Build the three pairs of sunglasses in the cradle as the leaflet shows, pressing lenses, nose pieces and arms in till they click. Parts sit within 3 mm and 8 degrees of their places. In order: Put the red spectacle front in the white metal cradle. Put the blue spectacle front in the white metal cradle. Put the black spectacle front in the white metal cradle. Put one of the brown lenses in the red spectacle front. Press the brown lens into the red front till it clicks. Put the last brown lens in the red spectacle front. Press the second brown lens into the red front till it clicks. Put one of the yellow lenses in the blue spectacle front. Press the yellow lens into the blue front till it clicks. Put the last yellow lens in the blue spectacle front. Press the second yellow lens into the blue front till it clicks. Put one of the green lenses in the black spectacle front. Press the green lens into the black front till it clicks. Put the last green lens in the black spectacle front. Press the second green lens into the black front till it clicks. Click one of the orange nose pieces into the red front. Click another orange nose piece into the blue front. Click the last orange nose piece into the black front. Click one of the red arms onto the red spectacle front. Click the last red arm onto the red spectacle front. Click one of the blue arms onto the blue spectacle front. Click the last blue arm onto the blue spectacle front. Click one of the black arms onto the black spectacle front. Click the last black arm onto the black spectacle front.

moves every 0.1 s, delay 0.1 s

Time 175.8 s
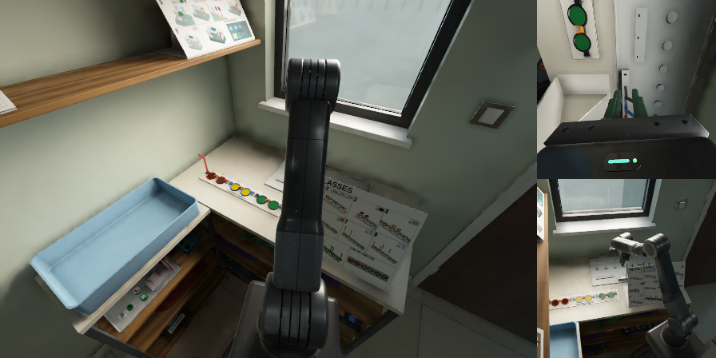C542 R549647431498600501537500593019e524536359 E512542

R526499484500452500500
R527499483500452500500
R529499482500451500500
R531499481500452501503
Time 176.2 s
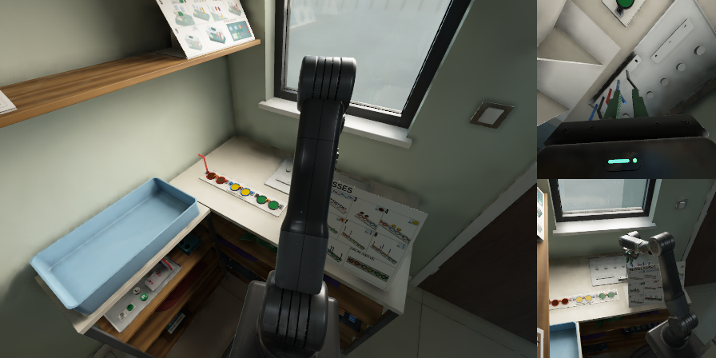C542 R563647423497600499457500590019e532534356 E512542

R530501482499454500500
R528505483499459500500
R521510486500475500500
R515514490500491500500
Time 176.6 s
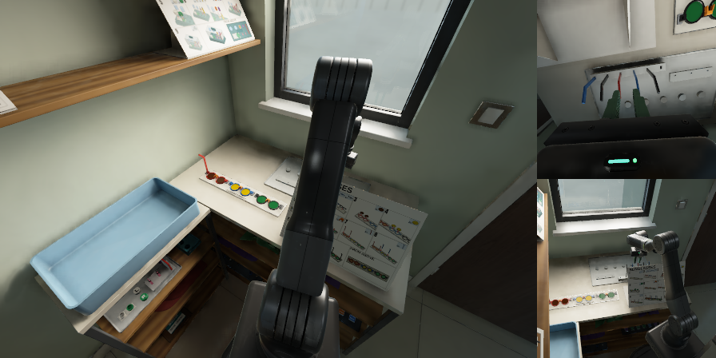C542 R574649417498600496416500555022e537534355 E512542

R508509495
R503503498
hold
hold
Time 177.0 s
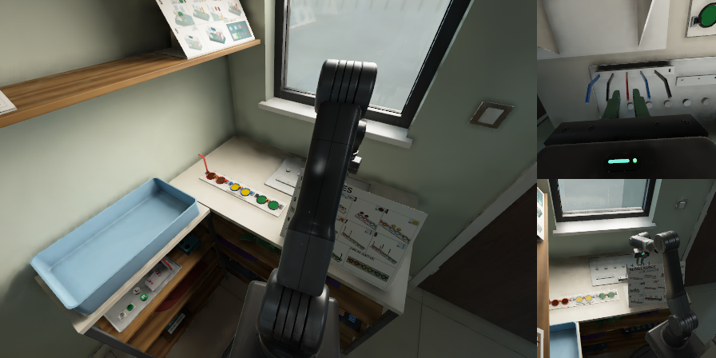C542 R577652415498600496415500552022e539536356 E512542

hold
hold
R498499500
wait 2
R499500499
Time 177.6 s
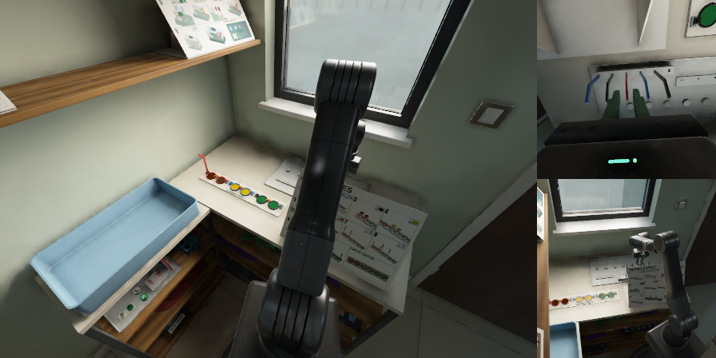C542 R576652415498600496415500552022e539536356 E512542

hold
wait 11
R500508498
R499519497
R499528498
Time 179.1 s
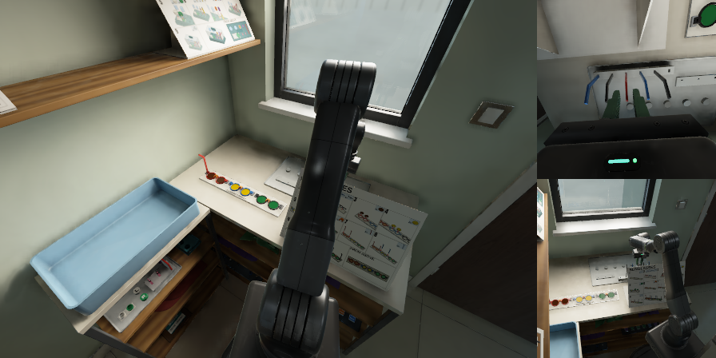C542 R576655415498600496415500552022e540537358 E512542

R499532498
R499532498500501500500
R499529498
R499523498
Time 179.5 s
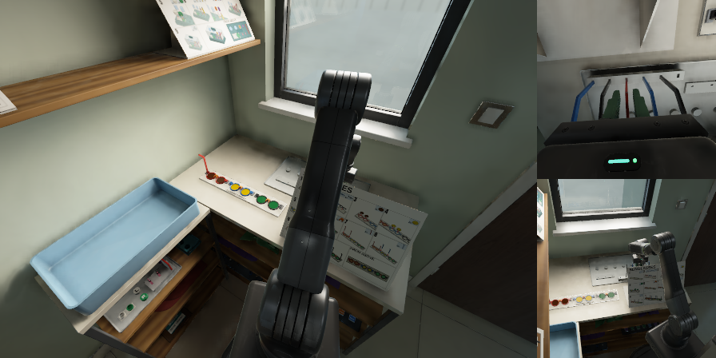C542 R576667414498600496415500553022e541543362 E512542

R499516498
R499508498
hold
hold
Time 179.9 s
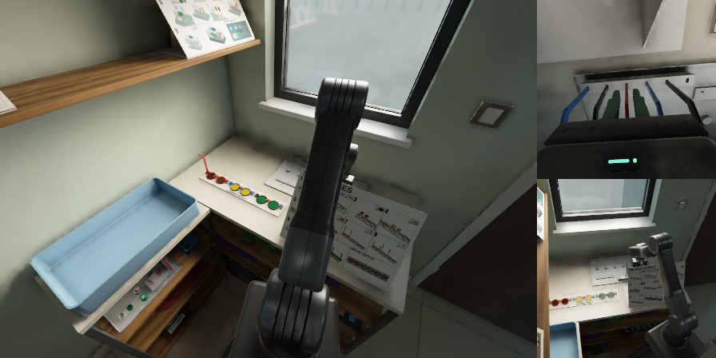C542 R576675414498600496415500553022e542547366 E512542

R500499500500500500478
hold
hold
hold
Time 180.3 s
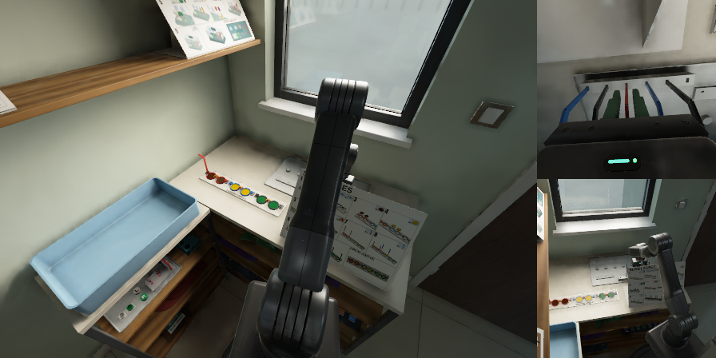C542 R576675414498600496415500553010e542547366 E512542

hold
R499499499
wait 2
R499488498502500499500
R499477498503500498500
R499468498
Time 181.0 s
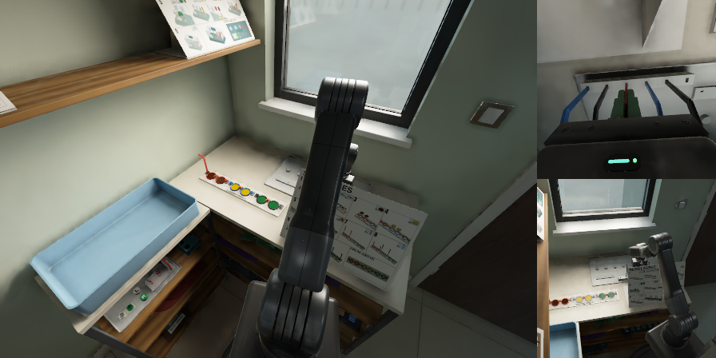C542 R576673414498600497415500553004e542545364 E512542

R499462499
R498452500
R494446500500501500500
R483455504500506500500
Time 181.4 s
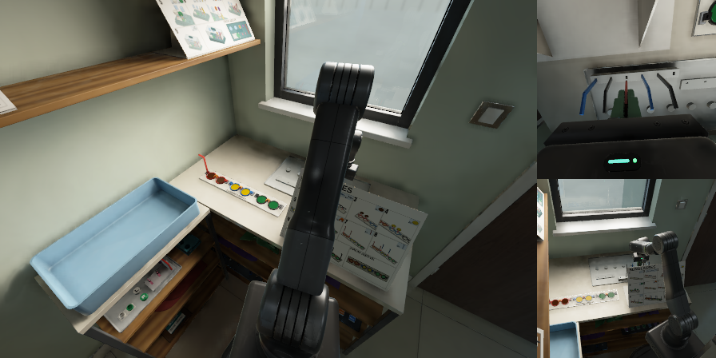C542 R575654414500600499415500553004e537533353 E512542

R469471509500513500500
R454489515500523500500
R443500518500532500500
R438505520500539500500
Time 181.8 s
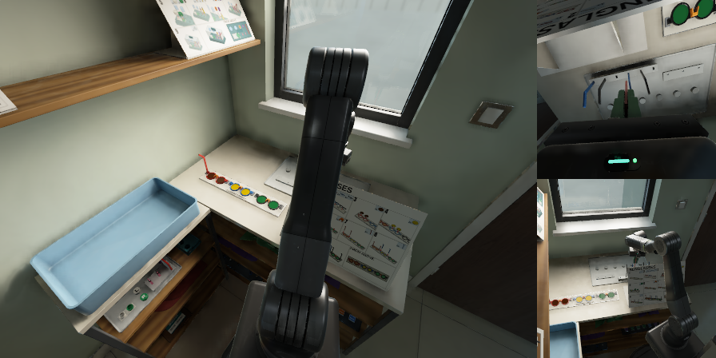C542 R560644419500600499432500573004e527530352 E512542

R437506520501544500500
R438507519501547500500
R440507518500549500500
R443506518500549501500
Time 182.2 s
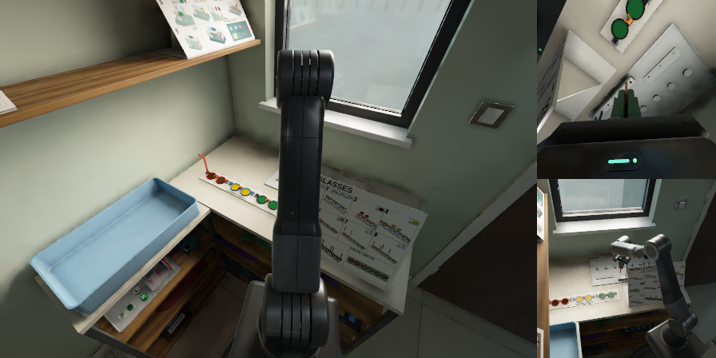C542 R533647428500600500492500600004e514533357 E512542

R444505518501549501500
R445505517501549500500
R445505517500549500500
R445506517500549501500
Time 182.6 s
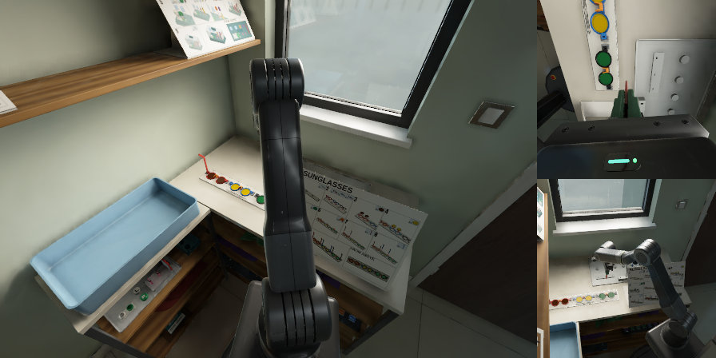C542 R511649435500600500554500584004e505536360 E512542

R445506518500549501500
R442506518501549500500
R440506519501548500500
R439506519500546500500
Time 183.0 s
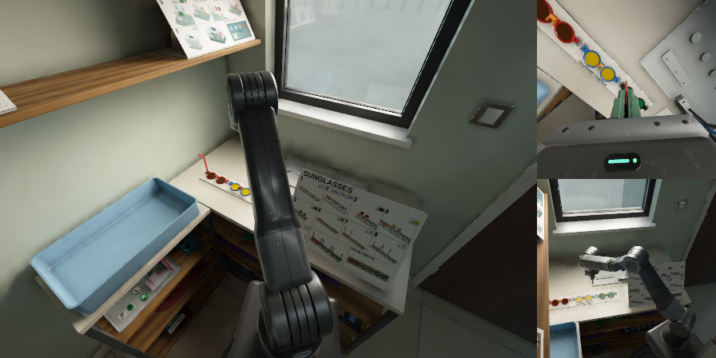C542 R487652443501600500596499526004e492544365 E512542

R440506519500543501500
R442509519501538501500
R447511517501532501500
R463515511501519501500
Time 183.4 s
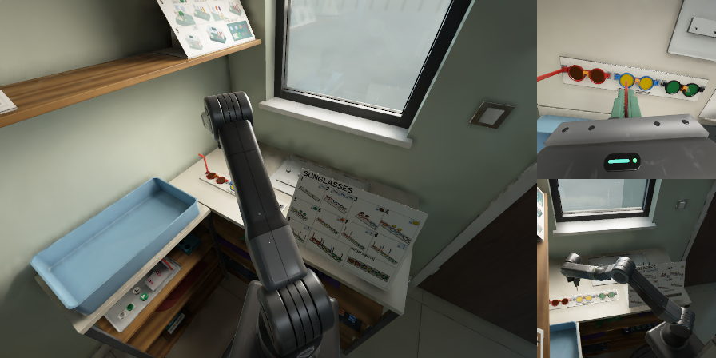C542 R460655452501600500593499463004e478558370 E512542

R480516506501507501500
R493510502
R499503499500500500500
hold
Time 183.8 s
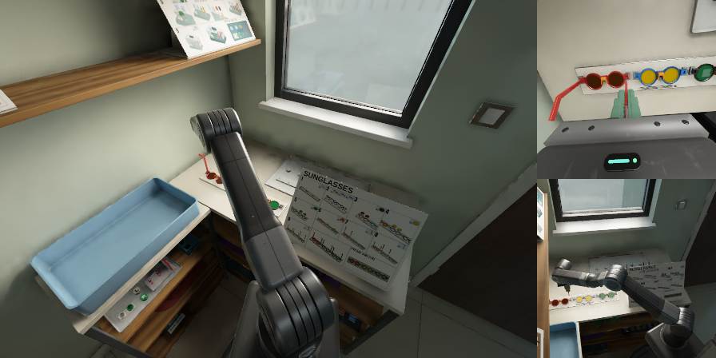C542 R449662456500600500585500448004e472567373 E512542

R501499499
hold
hold
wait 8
R500510499
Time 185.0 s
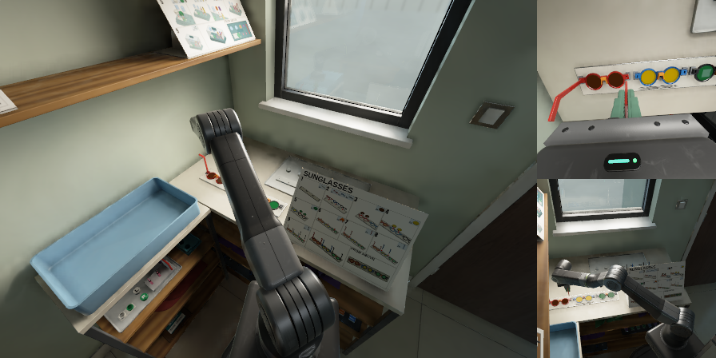C542 R449662456500600500585500448004e472568373 E512542

R500521498
R500521498
R501513499
R501508499
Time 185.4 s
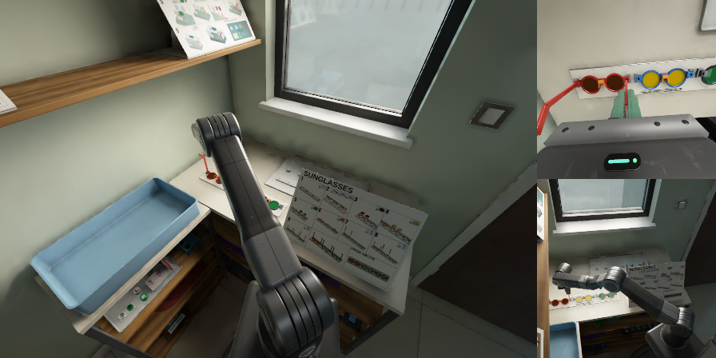C542 R449670456500600500585500448004e471572374 E512542

R501507499
R500505499
R500504499
hold
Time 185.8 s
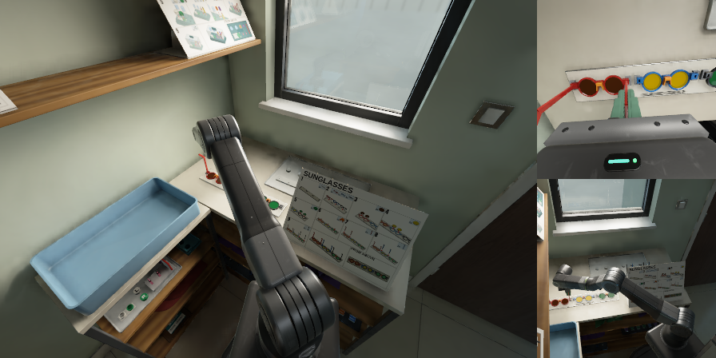C542 R449673456501600500585500448004e471573375 E512542

R501500499
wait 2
R501503499
R501506499
R501508499
R501510499
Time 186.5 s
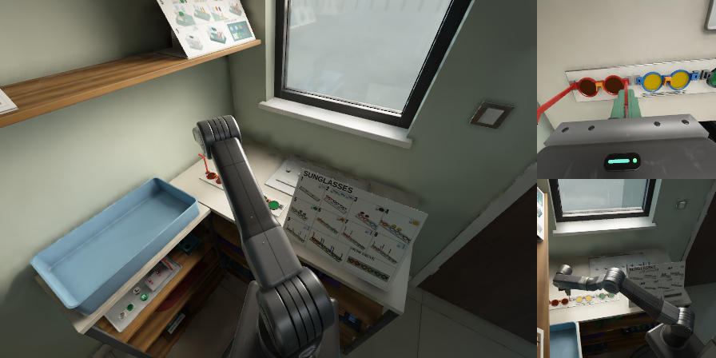C542 R449673456500600500585500448004e471574376 E512542

hold
hold
R501504499
R501500499500500500510
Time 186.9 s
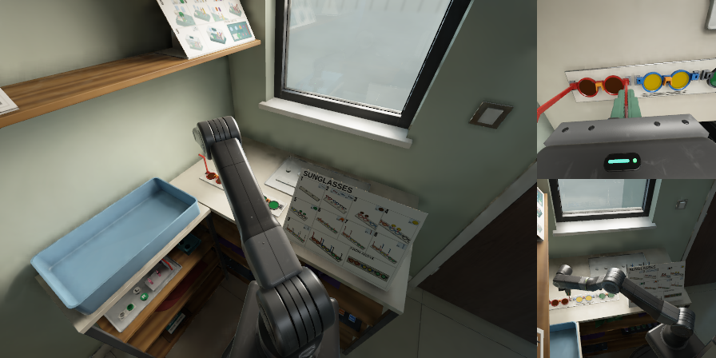C542 R449673456500600500585500448004e471574376 E512542

R501499499500500500509
hold
hold
hold
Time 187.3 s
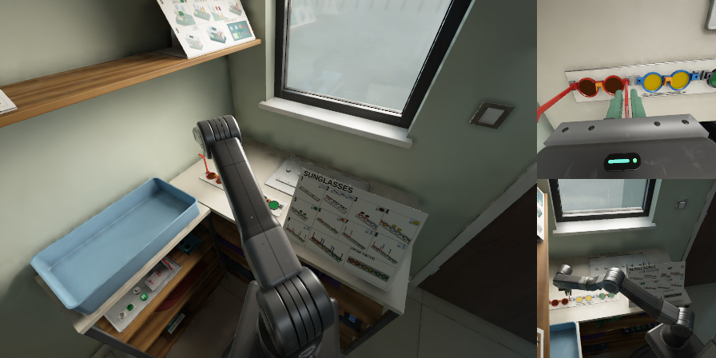C542 R449673456500600500585500448013e471573375 E512542

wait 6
R502498499
hold
R501499499
hold
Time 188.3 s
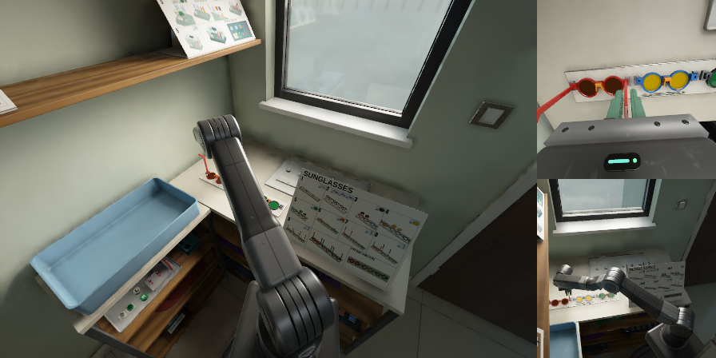C542 R449673456500600500585500448013e471573375 E512542

R500497498
R501486498
R501473499
R501458499
R501450498
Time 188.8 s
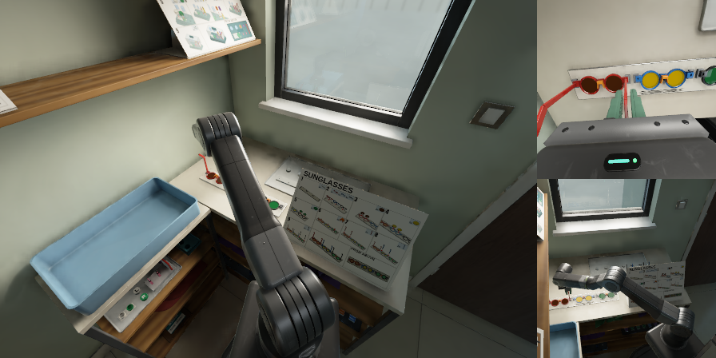C542 R449667456500600500585500448013e472570374 E512542

R505452496
R513461493500499500500
R528469488500494500500
R544475482500487500500
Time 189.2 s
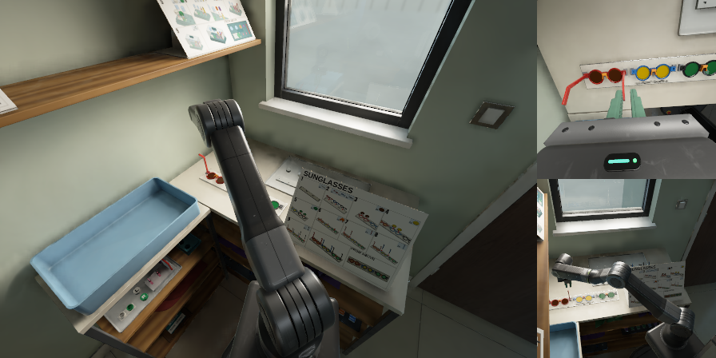C542 R452648454500600500586500448013e475559369 E512542

R555485481500475500500
R559496482500464500503
R558502483500458500500
R556502483500455499500
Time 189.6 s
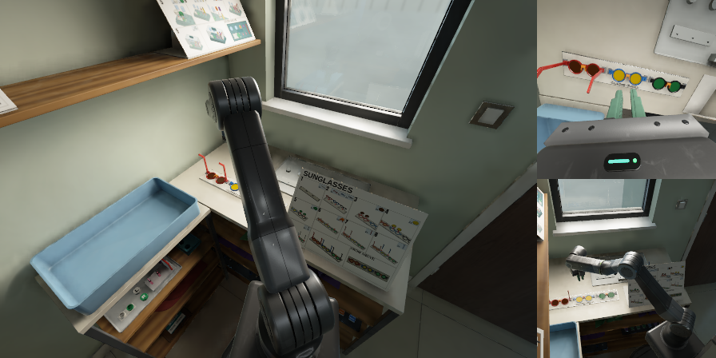C542 R473642447500600501598500482013e487544363 E512542

R554501484501454499500
R551502485501453500500
R549502486500453500500
R547502486500454500500
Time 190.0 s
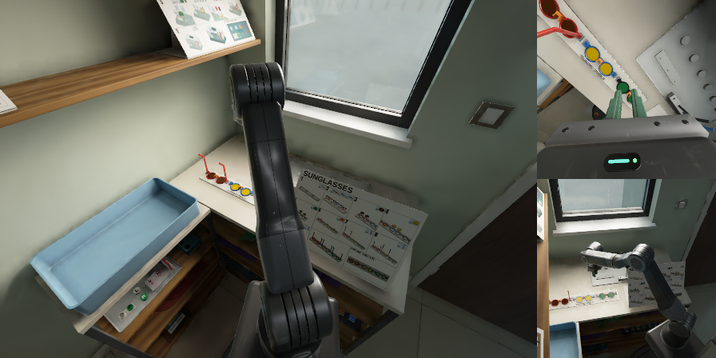C542 R496643441499600502588500548016e499537359 E512542

R547501486501454500500
R547501486501453500503
R547502486500453500500
R547502486500453500500
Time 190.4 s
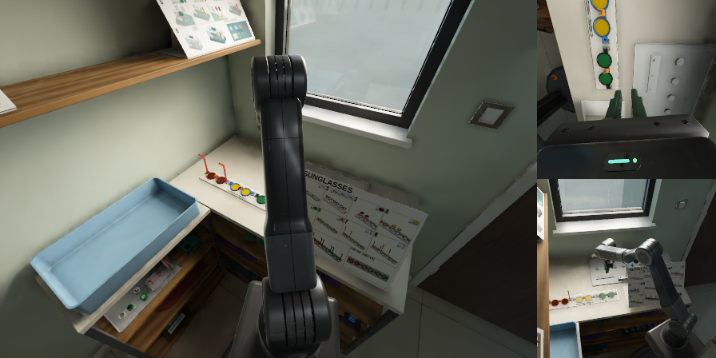C542 R517644435498600501536500593016e509534357 E512542

R549502485500453500500
R551502485500454500500
R555503484500454500500
R557503483500455500503
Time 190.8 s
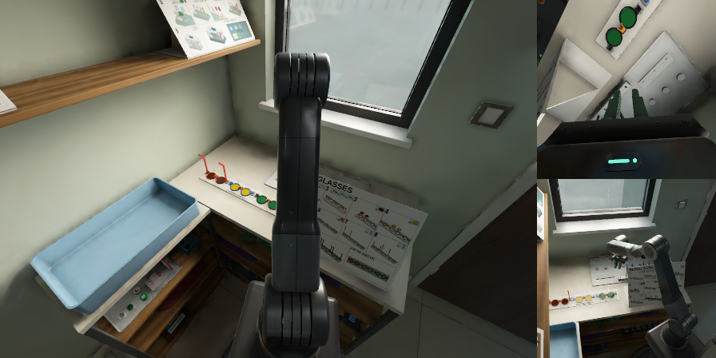C542 R541645428497600499459500591019e522533356 E512542

R556506483499459500500
R551509484499465500500
R536513489500478500500
R520514494
